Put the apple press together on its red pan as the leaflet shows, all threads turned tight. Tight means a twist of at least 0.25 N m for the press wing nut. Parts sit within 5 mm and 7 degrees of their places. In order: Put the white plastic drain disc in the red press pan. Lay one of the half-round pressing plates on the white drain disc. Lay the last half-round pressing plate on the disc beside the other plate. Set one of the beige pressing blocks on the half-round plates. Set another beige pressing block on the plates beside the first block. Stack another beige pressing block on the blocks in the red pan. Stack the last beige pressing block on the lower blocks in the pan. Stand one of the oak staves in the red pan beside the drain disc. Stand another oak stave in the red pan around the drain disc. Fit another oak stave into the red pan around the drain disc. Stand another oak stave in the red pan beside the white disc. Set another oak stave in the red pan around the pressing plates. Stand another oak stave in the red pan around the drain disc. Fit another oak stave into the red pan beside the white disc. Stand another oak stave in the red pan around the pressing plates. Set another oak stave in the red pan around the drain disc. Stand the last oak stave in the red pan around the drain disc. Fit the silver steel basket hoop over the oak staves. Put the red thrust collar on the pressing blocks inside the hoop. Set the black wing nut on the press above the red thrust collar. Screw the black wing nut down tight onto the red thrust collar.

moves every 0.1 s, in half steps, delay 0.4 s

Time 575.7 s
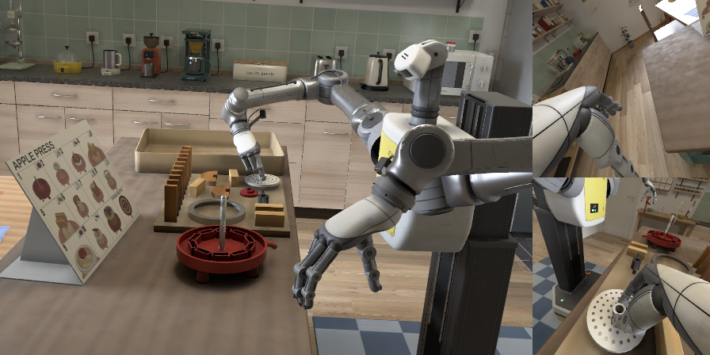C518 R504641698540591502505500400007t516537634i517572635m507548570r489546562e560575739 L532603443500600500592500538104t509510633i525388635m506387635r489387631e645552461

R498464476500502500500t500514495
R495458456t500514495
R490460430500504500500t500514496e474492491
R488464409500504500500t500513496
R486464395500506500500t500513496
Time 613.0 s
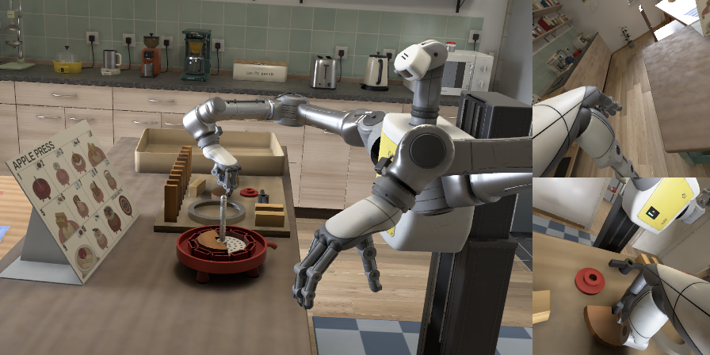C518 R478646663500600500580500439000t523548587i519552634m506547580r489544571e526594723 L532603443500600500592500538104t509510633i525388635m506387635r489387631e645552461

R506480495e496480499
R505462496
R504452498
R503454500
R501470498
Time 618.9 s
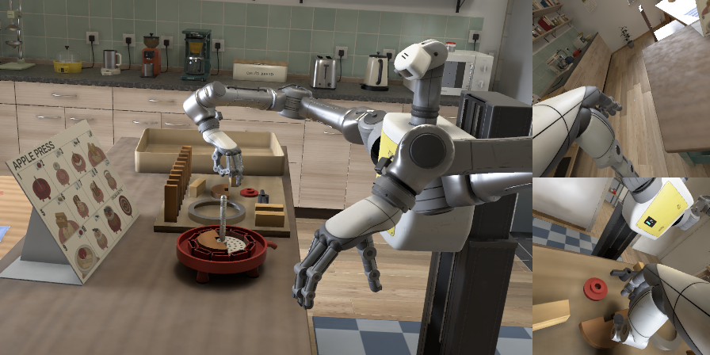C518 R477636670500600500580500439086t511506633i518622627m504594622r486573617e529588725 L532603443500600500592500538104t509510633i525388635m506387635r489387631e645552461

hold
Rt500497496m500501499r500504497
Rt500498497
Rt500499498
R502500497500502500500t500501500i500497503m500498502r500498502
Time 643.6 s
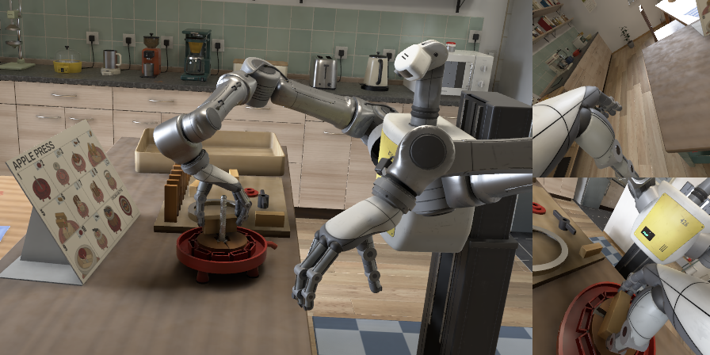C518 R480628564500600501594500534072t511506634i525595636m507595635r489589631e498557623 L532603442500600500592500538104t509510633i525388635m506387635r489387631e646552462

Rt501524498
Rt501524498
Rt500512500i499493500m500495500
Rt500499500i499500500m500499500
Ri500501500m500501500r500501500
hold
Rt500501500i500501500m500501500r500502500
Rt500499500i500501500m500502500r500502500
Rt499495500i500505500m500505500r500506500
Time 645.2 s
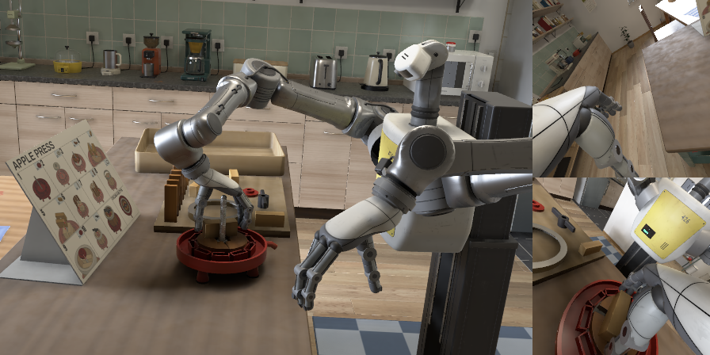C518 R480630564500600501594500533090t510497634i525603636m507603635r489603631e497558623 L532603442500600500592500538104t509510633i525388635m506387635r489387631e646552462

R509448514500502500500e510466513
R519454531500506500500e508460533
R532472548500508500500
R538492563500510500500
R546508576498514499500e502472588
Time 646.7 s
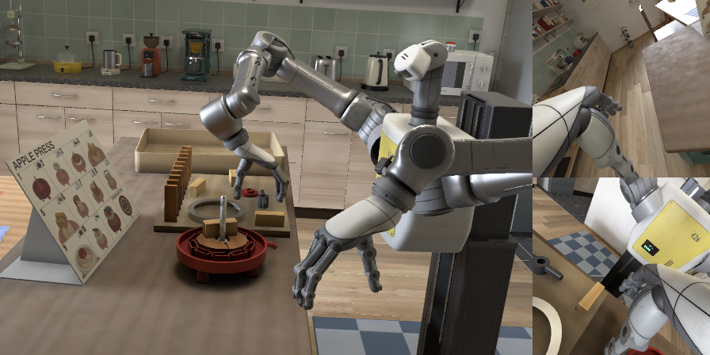C518 R504625604499600500600501508089t510498634i525603636m507603635r489604631e505543673 L532603443500600500592500538104t509510633i525388635m506387635r489387631e646552462

R508524509
R504516501
hold
R501504498
hold
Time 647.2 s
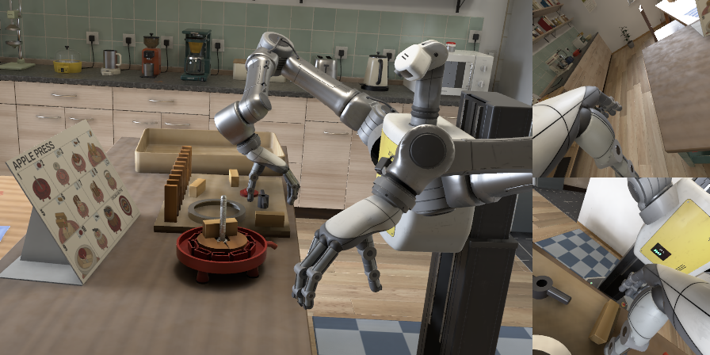C518 R510632614500600500600500503089t510498634i525603636m507603635r489604631e508545683 L532603443500600500592500538104t509510633i525388635m506387635r489387631e645552461

hold
hold
hold
R502500497
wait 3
R501510498502500501500t500498500i500502500m500503500r500503500
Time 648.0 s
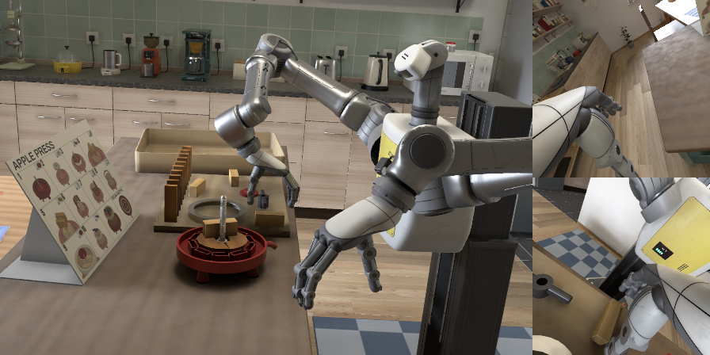C518 R510633614500600500600500503089t510498634i525603636m507603635r489604631e507546683 L532603443500600500592500538104t509510633i525388635m506387635r489387631e645552461

R501518498
R503528500
R503532500e492510494
R503532500
R501530498
R503526500
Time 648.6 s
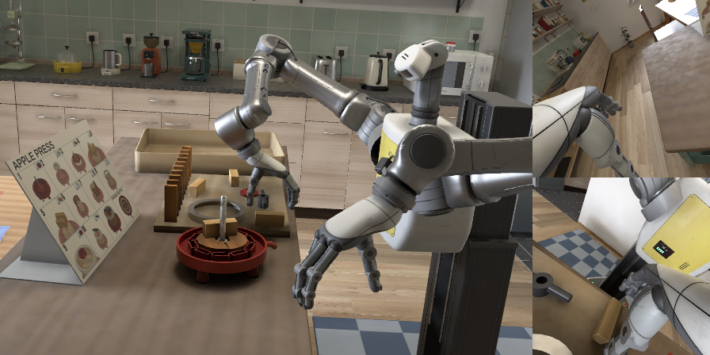C518 R510634614500600500600500503092t510497634i525605636m507605635r489606631e506547682 L532603443500600500592500538104t509510633i525388635m506387635r489387631e645552461

R503520500
hold
hold
hold
Rt501504500i500497500m499497500r500497500
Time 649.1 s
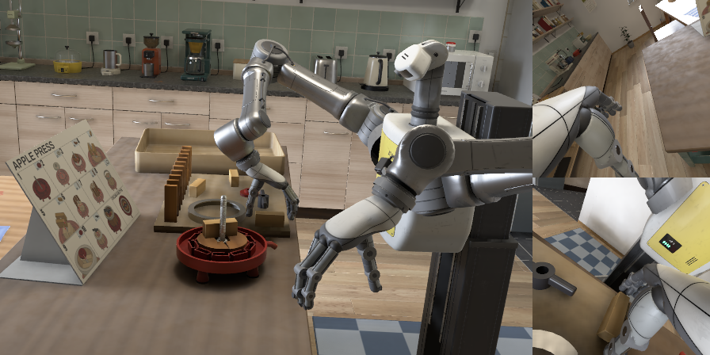C518 R510642614500600501600500503093t510496634i525605636m507606635r489606631e504551681 L532603443500600500592500538104t509510633i525388635m506387635r489387631e645552461

Rt501507500i500494500m499493500r500493500
Rt502509500i500491500m500490500r500490500
Rt502510500i500490500m500490500r500489500
Rt501505500i500491500m500495500r500495500
Ri500499500m500499500r500496500
Rt501514500i499496500m500498499
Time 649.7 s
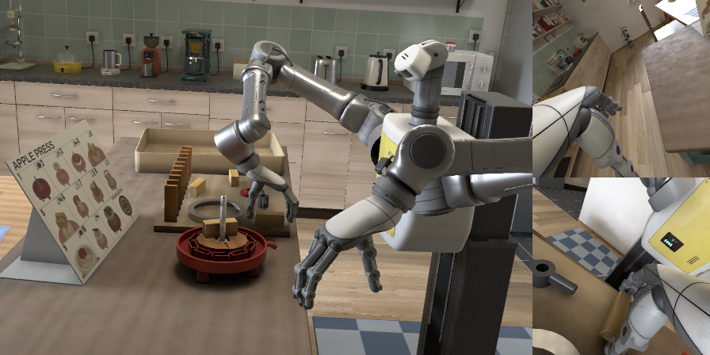C518 R510643614500600500600500503083t511502634i525600636m506601635r489601631e504551681 L532603443500600500592500538104t509510633i525388635m506387635r489387631e645552461

Rt501524499i499491500m500495499
Rt501525498i499488500m500493499
Rt501524498i499485500m500490500
R501496498t501524498r500498500
R501484498t501524498m500490499
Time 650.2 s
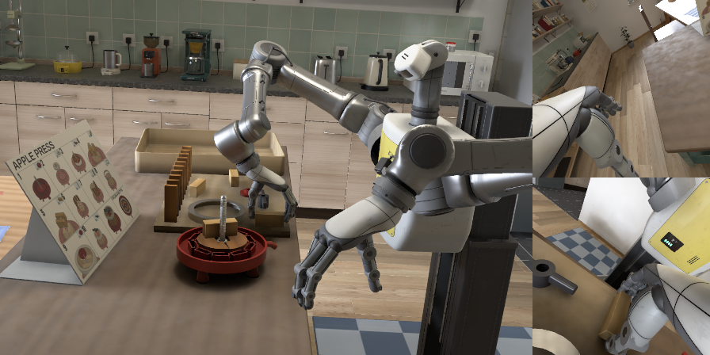C518 R510643614500600500600500503074t511506634i525596635m506597635r489592631e504551681 L532603443500600500592500538104t509510633i525388635m506387635r489387631e645552461

R501466496t501524498e512476501
R499450492t501524498e514468498
R495444476500498500500t501524498e507470483
R485446456500494500500t501524498e496478462
R478450442500492500500t501524498e489482444
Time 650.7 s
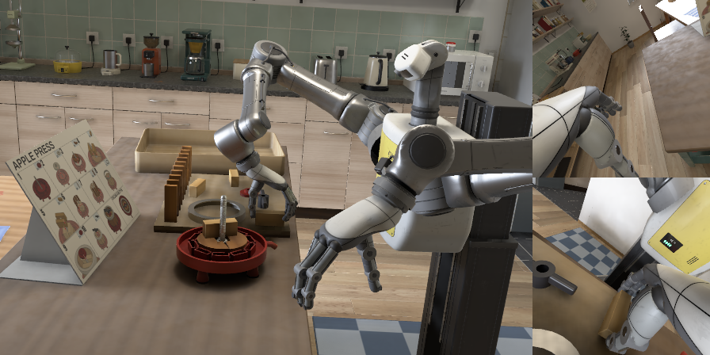C518 R510640614500600500600500503072t512508634i525596636m507596635r489590631e505549682 L532603443500600500592500538104t509510633i525388635m506387635r489387631e645552461

R476450435502490501500t501524498
R475444429502490501500t501524498
R473438423500490500500t501524498e490484423
R469436417500488500500t501524498e491484414
R467434416500488500500t501524498e493488408
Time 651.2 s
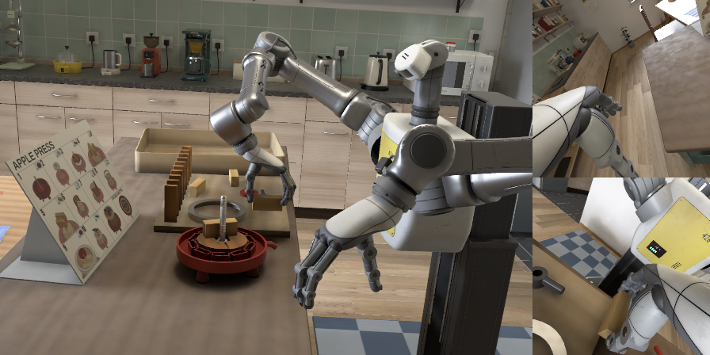C518 R506626605500600500600500507072t512507634i525596636m507596635r489590631e504543672 L532603443500600500592500538104t509510633i525388635m506387635r489387631e645552461

R469434415500488500500t501524498e496490408
R467436416500488503500t501524498e500494406
R469436417500488503500t501524498e504496401
R470440420500490500500t501524498e509500397
R473452425500490500500t501524498e511506401
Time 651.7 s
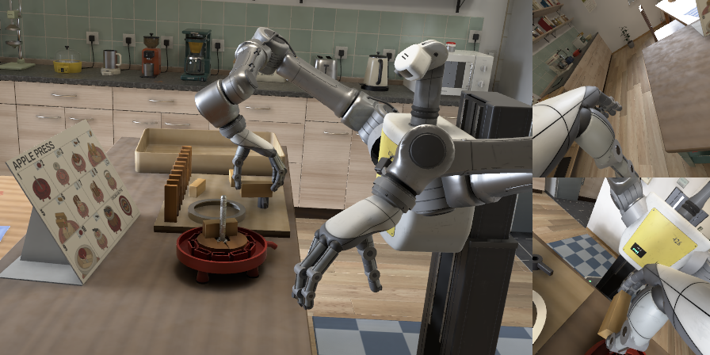C518 R498609584501600501598499518072t512507634i525596636m507596635r489590631e503540651 L532603443500600500592500538104t509510633i525388635m506387635r489387631e645552462

R474472434499492502500t500524498e511514408
R478498442500492503500t500524498
R478526446500492503500t500524498
R482548454500492503500t500524498
R486560465499494502500t500524498e498540452
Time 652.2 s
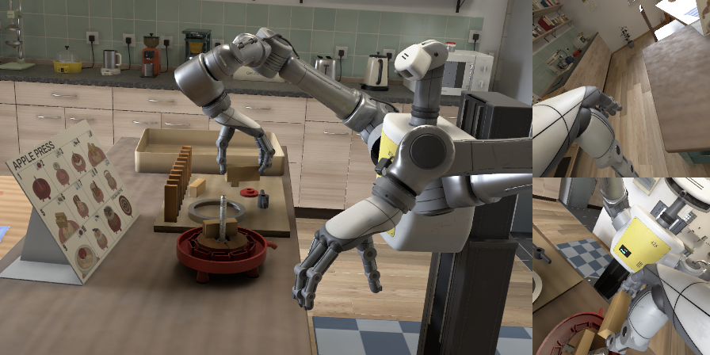C518 R491595566501600501596499526072t512507634i525596636m507596635r489590631e504540631 L532603442500600500592500538104t509510633i525388635m506387635r489387631e645552462

R493560480499496502500t500524498e497532468
R498552493t500524498
R500540500t500524498
R500530503t500524498
R502532501t500524498
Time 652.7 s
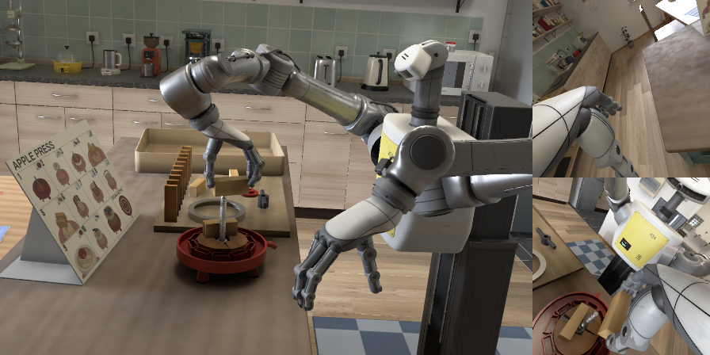C518 R485603552501600501594499533072t512507634i525596636m507596635r489590631e504550612 L532603442500600500592500538104t509510633i525388635m506387635r489387631e645552462

R503546502t500524498
R503558502t500524498e491524498
R503564502t500524498e492526497
R503556502t500524498e492524497
R503540502t500524498
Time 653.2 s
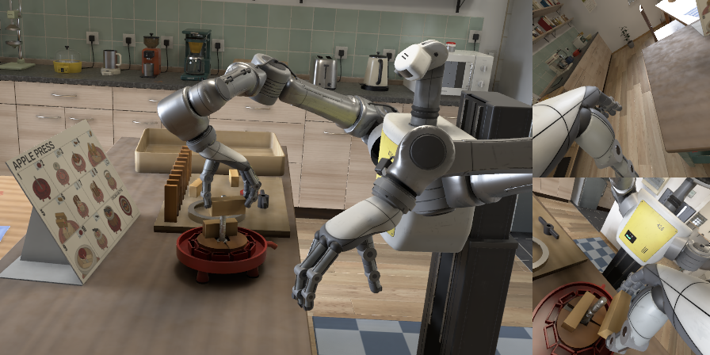C518 R484613551500600501594500534072t512507634i525596636m507596635r489590631e502555612 L532603442500600500592500538104t509510633i525388635m506387635r489387631e646552462

R503522502t500524498
Rt500524498
R502504501t500524498
Rt500524498
Rt500524498
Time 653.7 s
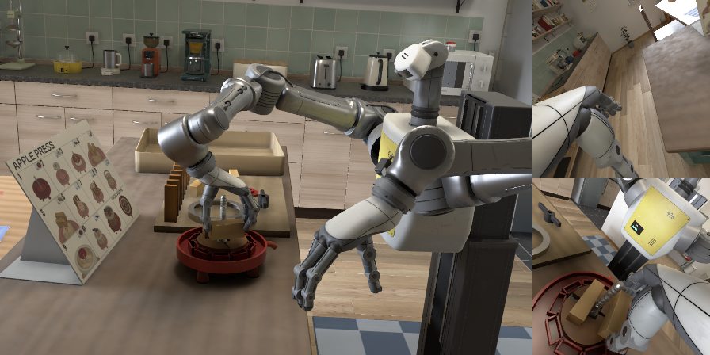C518 R484626551500600501594500534072t512507634i525596636m507596635r489590631e500560612 L532603442500600500592500538104t509510633i525388635m506387635r489387631e646552462

Rt500524498
R502500504t500524498
R504498505t500524498
Rt500524498
R502500504t500524498
Rt500524498
Rt500524498
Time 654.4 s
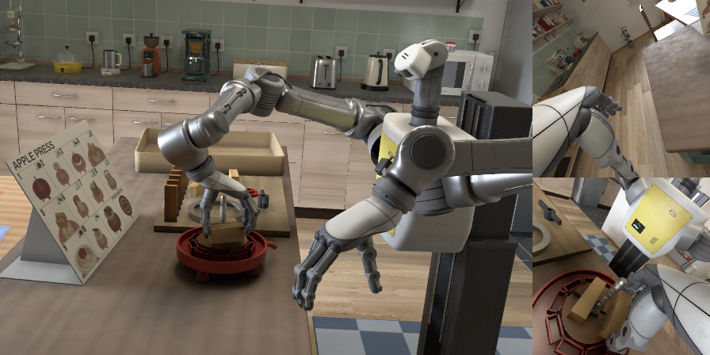C518 R484627551500600501594500534072t512507634i525596636m507596635r489590631e500561612 L532603442500600500592500538104t509510633i525388635m506387635r489387631e646552462

Rt500524498
R501502506t500524498
R499506512t500524498
R499512514t500524498
R499516514t500524498
R500514507t500524498
R502512504502500501500t499524498
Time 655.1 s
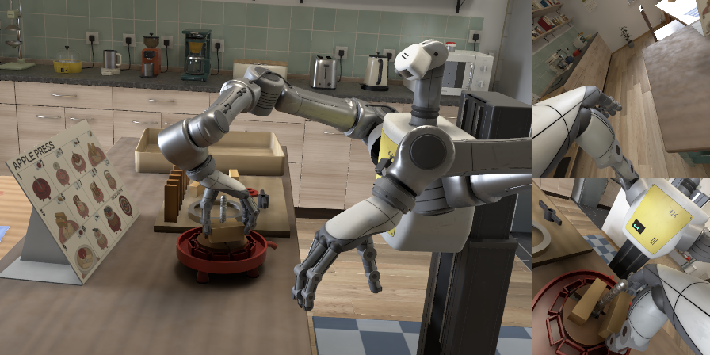C518 R484627552500600501594500534072t512507634i525596636m507596635r489590631e500561614 L532603442500600500592500538104t509510633i525388635m506387635r489387631e646552462

R504508501t499524498
Rt499524498i500486500
Rt499524498
Rt499524498
R502504501t499518499i499489500m499493500
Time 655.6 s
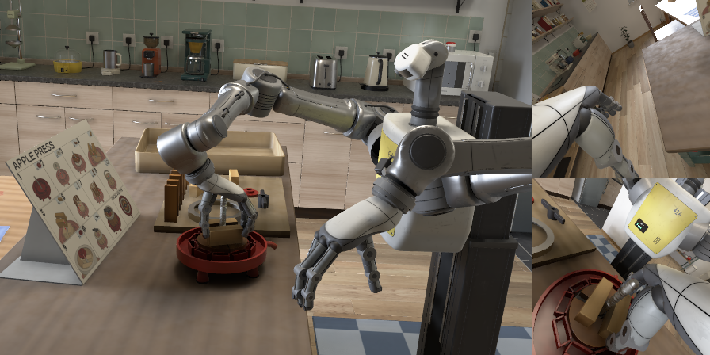C518 R484630554500600501594500533072t511507634i525596636m507596635r489590631e499562615 L532603442500600500592500538104t509510633i525388635m506387635r489387631e646552462

Rt500506500i499496500m500498500
Rt500499500i500501500m500501500
Rr500501500
Ri500501500r500502500
Rt500499500m500501500
Rt500497500i500503500m500503500r500504500
Rt499492500i500507500m500507500r500509500
Ri499506500r500512500
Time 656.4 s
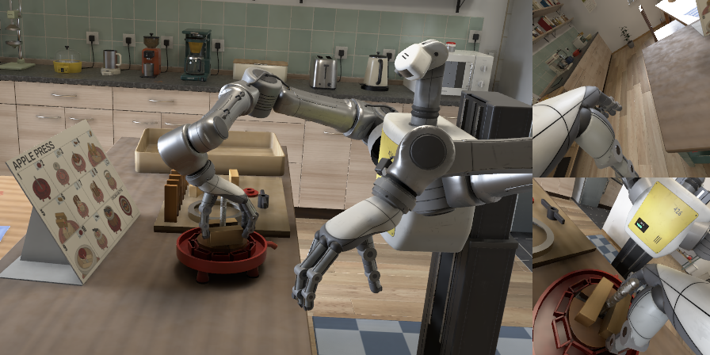C518 R484630553500600502594500533076t511505634i526598635m507598635r489591631e499562615 L532603442500600500592500538104t509510633i525388635m506387635r489387631e645552462

Rt499497500i499502500m500502500
R503498502
R503488502m499499500
R502474504e507482498
R501456506e510474500
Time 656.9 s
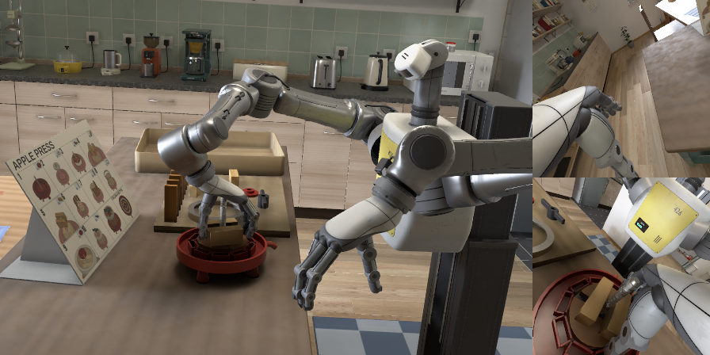C518 R484630553500600502594500533090t510498634i525604635m507604635r489604631e499562615 L532603442500600500592500538104t509510633i525388635m506387635r489387631e646552462

R502442511500504500500e510466507
R503444532500512500500e501462538
R502456558500520500500e494460568
R500478587498528499500e489464602
R500494604498536499500e490470622
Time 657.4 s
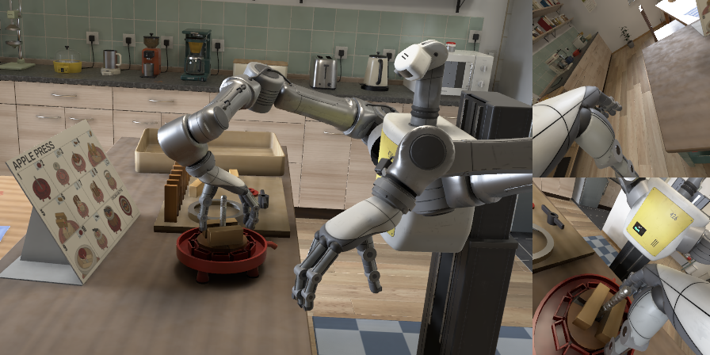C518 R484622554499600501595500533089t510498634i525604636m506604635r489604631e500557616 L532603442500600500592500538104t509510633i525388635m506387635r489387631e646552462

R501506613498540499500e490490637
R500510614500540500500e494506640
R500510614501540498500e501520643
R501508613500540497500e509522639
R501510613500540497500e522516631
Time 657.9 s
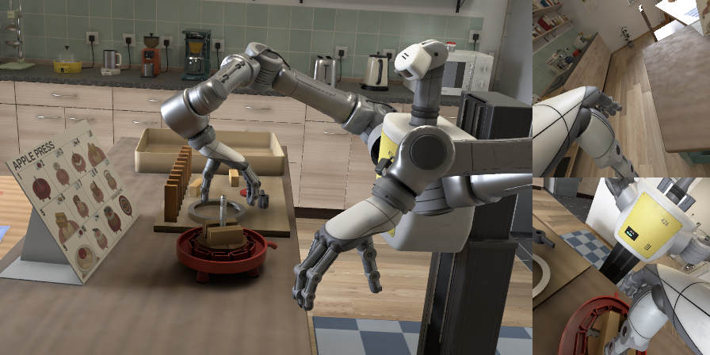C518 R483616575499600501600501507089t510498634i525604636m506604635r489604631e498548643 L532603442500600500592500538104t509510633i525388635m506387635r489387631e645552462

R501510613500540500500e537502622
R501510610500540500500e545498611
R501510610501540498500e551498605
R501510610501540498500e556502599
R499510612500540500500e563502594
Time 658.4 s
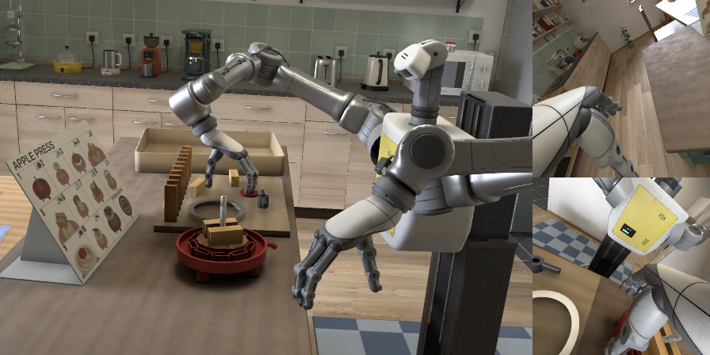C518 R483619605499600500596501471089t510498634i525604636m506604635r489604631e503551679 L532603443500600500592500538104t509510633i525388635m506387635r489387631e646552462

R501510610500540500500e567504587
R501510610501540498500e568506580
R499510609501540498500e568508573
R499508609500540500500e570510567
R502510608500538500500e572512561
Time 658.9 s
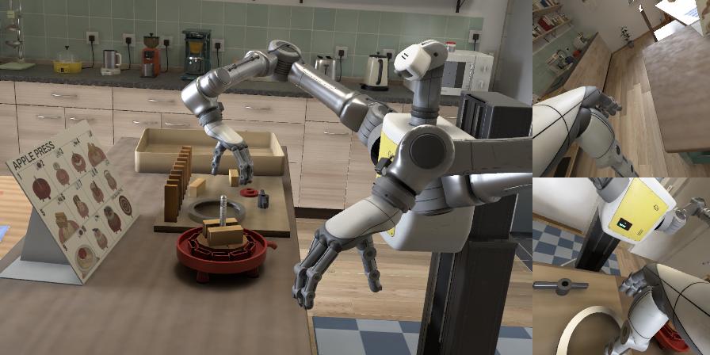C518 R482621634500600500579500439089t510498634i525604636m506604635r489604631e519552705 L532603443500600500592500538104t509510633i525388635m506387635r489387631e645552462

R502508608502538501500e571510552
R502510608502540501500e568510546
R499510609502540501500
R499510609501540498500
R500508604501538498500
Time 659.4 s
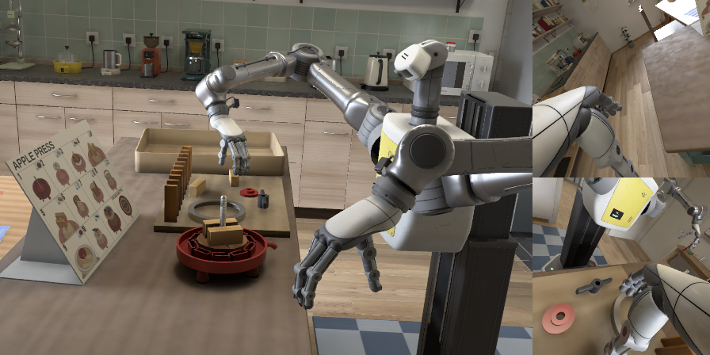C518 R482623663500600499553499415089t510498634i525604636m506604635r489604631e538554723 L532603443500600500592500538104t509510633i525388635m506387635r489387631e645552461

R501512596502532501500
R502518581502526501500
R501524556502516501500
R501528533502508501500
R500526513e492498497
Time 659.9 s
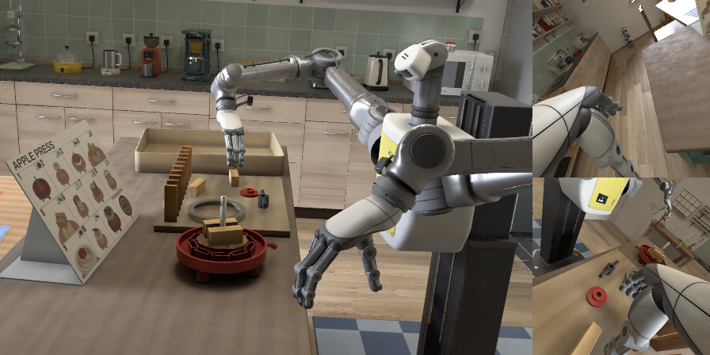C518 R482626690500600499521499402089t510498634i525604636m506604635r489604631e555558733 L532603443500600500592500538104t509510633i525388635m506387635r489387631e645552461

R500520503
R501510498
hold
hold
hold
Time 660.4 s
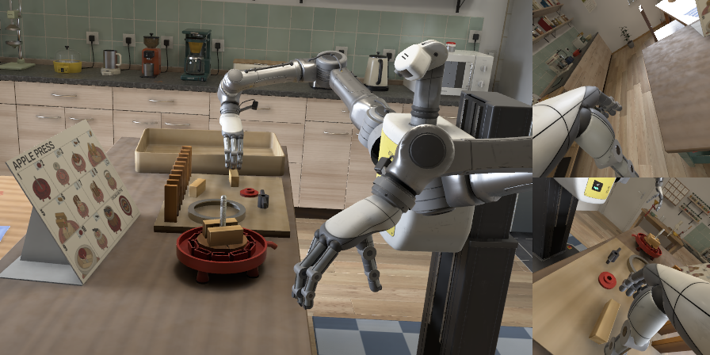C518 R481632699500600500514500401089t510498634i525604636m506604635r489604631e557560734 L532603443500600500592500538104t509510633i525388635m506387635r489387631e645552461

R502500497
hold
R502500494
R503500492
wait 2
R503508500t500499500i500501500m500501500r500501500
R503516500t500498500i500502500m500502500r500502500
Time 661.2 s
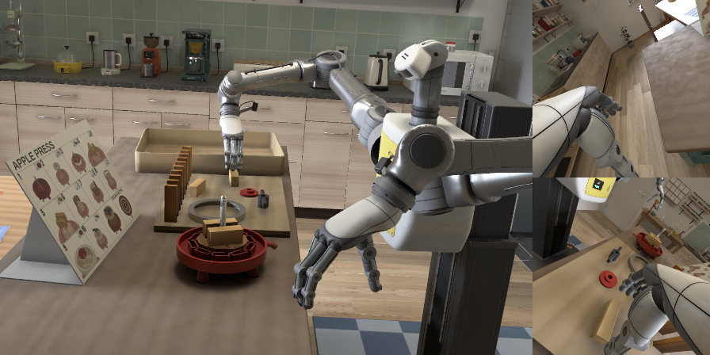C518 R481632699500600500514500401089t510498634i525604636m506604635r489604631e557560734 L532603443500600500592500538104t509510633i525388635m506387635r489387631e645552461

R503526500501500498500
R501532498
R501532498
R503530500
R504524498
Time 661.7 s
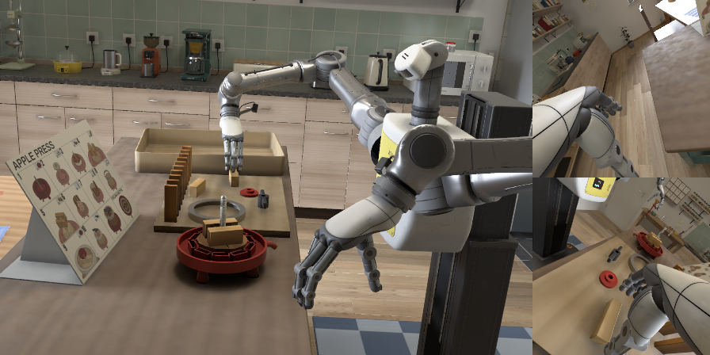C518 R482634698500600500514500401092t510497634i525605635m506605635r489606631e556560734 L532603443500600500592500538104t509510633i525388635m506387635r489387631e645552461

R502518497
hold
hold
R501500498
hold
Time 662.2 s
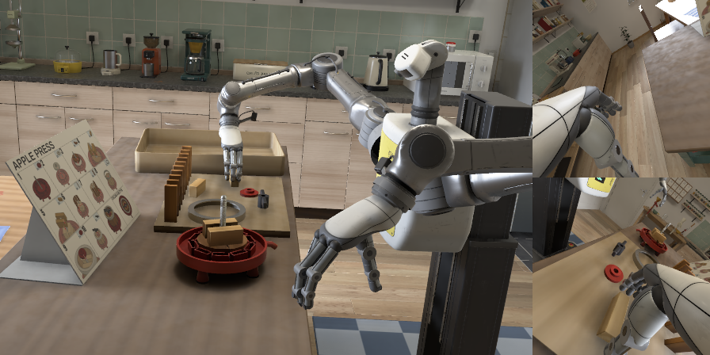C518 R482642699501600500514500401093t510496634i525606635m506605635r489606631e554562734 L532603443500600500592500538104t509510633i525388635m506387635r489387631e645552461

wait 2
Rt501503500i500497500m500496500r500497500
Rt501507500i500493500m500493500r500493500
Rt502509500i500491500m500490500r500490500
Rt502510500i500490500m500490500r500490500
Rt501505500i500495500m500495500r500495500
Ri500499500m500499500r500496500
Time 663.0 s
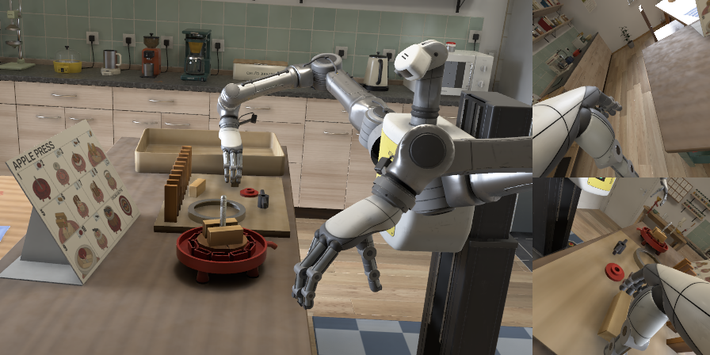C518 R481643698500600500514500401088t510498634i525603636m506603635r489604631e554562734 L532603443500600500592500538104t509510633i525388635m506387635r489387631e645552461

Rt501514500i499495500m500498499
Rt501523499i499490500m500495499
Rt501525499i499487500m500492500
Rt501524498i499485499m500490499r500499500
R503494500t501524498i499485500r500498500
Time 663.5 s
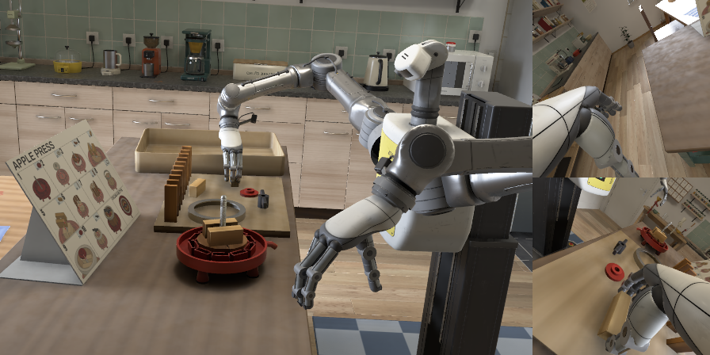C518 R481643698500600500514500401075t511504634i525596635m506596635r489594631e554562734 L532603443500600500592500538104t509510633i525388635m506387635r489387631e645552461

R503482500t501524498
R500464493500502500500t501524498
R499450482500508500500t501524498
R498448466500518500500t501524498
R494456448500528500500t501524498
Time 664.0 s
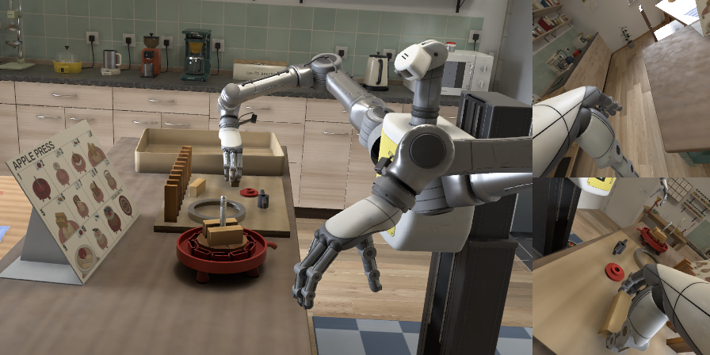C518 R481642699500600500514500401072t511507634i525596635m506596635r489591631e555562734 L532603443500600500592500538104t509510633i525388635m506387635r489387631e645552461

R490468436500536500500t501524498
R490476430499540502500t501524498e510484497
R491478431499540502500t501524498
R492478430499540502500t501524498
R492482430499542502500t501524498
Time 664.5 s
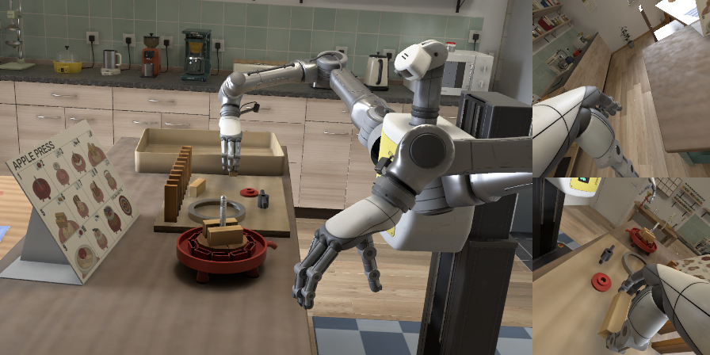C518 R480630691501600501499501400072t511507634i525596635m506596635r489590631e558559734 L532603443500600500592500538104t509510633i525388635m506387635r489387631e645552461

R492482430499542502500t500524498
R492482430499540502500t500524498
R492482427499540502500t500524498
R494482428499540502500t500524498
R494482428499540502500t500524498
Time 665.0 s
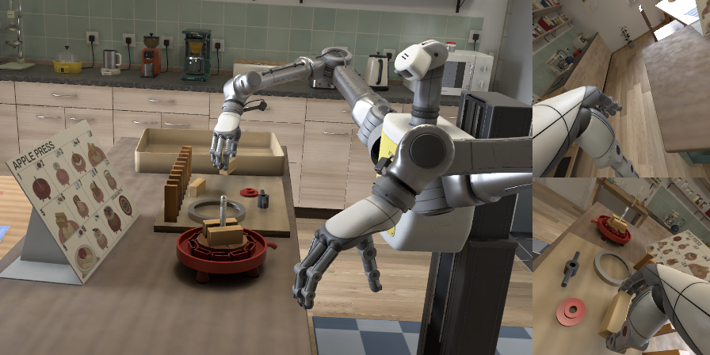C518 R477625673501600500463501407072t511507634i525596635m506596635r489590631e560556734 L532603443500600500592500538104t509510633i525388635m506387635r489387631e645552461

R495482429499540502500t500524498e468476479
R495482426499540502500t500524498e461476476
R496480425500540503500t500524498
R496482428500540503500t500524498
R496482428499540502500t500524498
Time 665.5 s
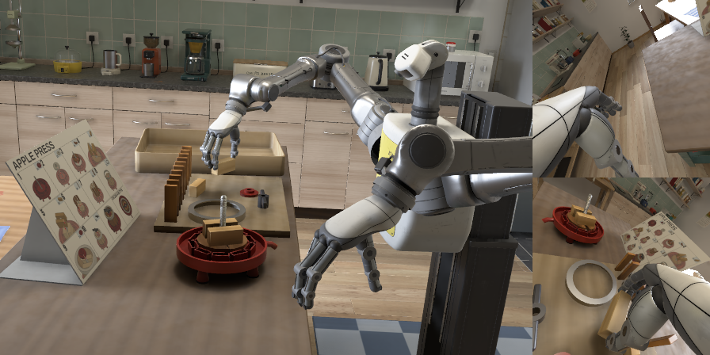C518 R475620657501600500435501424072t511507634i525596635m506596635r489590631e557554732 L532603443500600500592500538104t509510633i525388635m506387635r489387631e645552461

R496482428499540502500t500524498
R498482429500540500500t500524498
R498480429500540500500t500524498e437462434
R499482427499540502500t500524498e439456425
R499482427500540503500t500524498
